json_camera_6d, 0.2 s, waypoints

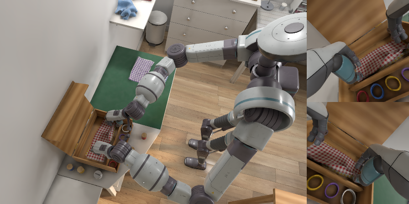R -246 138 1326, -14 48 86, -96 -28 0, 22, tips 21 37 153, 30 79 154, 6 79 154. L -292 292 1234, -14 46 87, 95 31 -1, 22, tips 22 -37 153, 30 -79 154, 5 -80 155. Base. Camera 1328, 9 -48 -87
{"right": {"position": [-0.246, 0.138, 1.326], "rotation": [-0.244, 0.829, -0.503, -0.960, -0.280, 0.002], "gripper": 0.022, "thumb": [0.021, 0.037, 0.153], "index": [0.030, 0.079, 0.154], "middle": [0.006, 0.079, 0.154]}, "left": {"position": [-0.292, 0.292, 1.234], "rotation": [0.275, -0.830, 0.485, 0.951, 0.309, -0.011], "gripper": 0.022, "thumb": [0.022, -0.037, 0.153], "index": [0.030, -0.079, 0.154], "middle": [0.005, -0.080, 0.155]}, "base": [0.000, 0.000, 0.000]}

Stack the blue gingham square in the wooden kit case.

{"right": {"position": [-0.243, 0.129, 1.312], "rotation": [-0.244, 0.828, -0.504, -0.960, -0.279, 0.005], "gripper": 0.023, "thumb": [0.021, 0.037, 0.153], "index": [0.030, 0.080, 0.155], "middle": [0.006, 0.080, 0.154]}, "left": {"position": [-0.290, 0.283, 1.219], "rotation": [0.275, -0.829, 0.487, 0.950, 0.313, -0.003], "gripper": 0.023, "thumb": [0.022, -0.036, 0.153], "index": [0.030, -0.080, 0.154], "middle": [0.005, -0.080, 0.155]}, "base": [0.000, 0.000, 0.000]}
